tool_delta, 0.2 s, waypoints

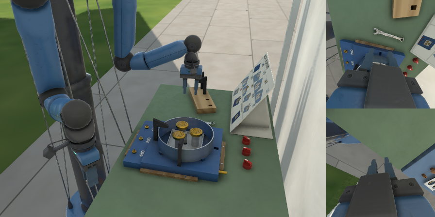R -223 587 575, 0 100 0, 59 -1 -81, 24. L 118 587 1118, -1 100 -1, 98 0 -18, 40. Base. Camera 768, -1 52 85, 100 1 0

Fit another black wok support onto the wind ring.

R500500500500500500500 L560521499498500452500 B500500500
